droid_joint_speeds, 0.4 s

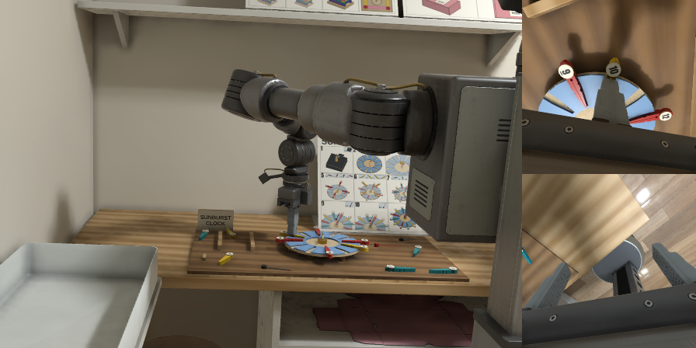R joints 134 43 -118 132 -72 26 -154, 400 -285 259, 0 0 -100, -50 -87 0, 110. L joints 95 39 -112 88 -71 4 19, 557 335 52, 1 0 -100, 86 -51 1, 0. Torso joints 707. Camera -963 527 488, 98 -7 -19, -6 -100 5

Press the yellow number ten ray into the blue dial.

[0.01, 0.01, 0.01, 0.02, 0.00, 0.00, 0.01, 0.00, 0.05, 0.02, 0.02, 0.06, -0.04, 0.01, 0.03, 1.00, -0.001]
